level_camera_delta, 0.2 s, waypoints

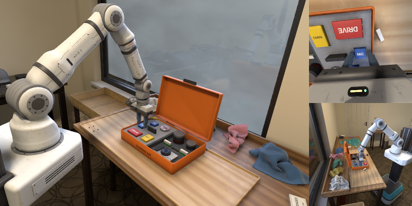R -39 570 1040, 0 100 0, -69 0 72, 42. Camera 645, 2 39 92, 100 -5 0

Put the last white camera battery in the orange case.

R499488500501499501500
